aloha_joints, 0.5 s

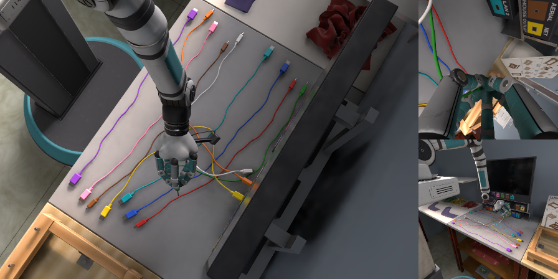R joints 0 68 102 69 -46 25, 607 -165 142, 38 -67 -64, -28 -74 61, 5, tips 0 -17 145, 4 -5 143, 6 6 144, -5 3 144, -16 -1 145. Torso joints 915. Base. Camera 748 -245 1274, -11 19 -98, 85 53 1
[-0.005, 1.194, 1.773, 1.205, -0.801, 0.438, 0.03, 0.000, -0.017, 0.145, 0.004, -0.005, 0.143, 0.006, 0.006, 0.144, -0.005, 0.003, 0.144, -0.016, -0.001, 0.145, 0.915, 0.000, 0.000, 0.000]

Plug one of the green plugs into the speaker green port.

[-0.006, 1.167, 1.922, 0.725, -0.905, 0.614, 0.01, 0.000, -0.006, 0.139, -0.009, 0.003, 0.133, -0.005, -0.007, 0.134, 0.007, -0.009, 0.133, 0.003, 0.000, 0.135, 0.915, 0.000, 0.000, 0.000]
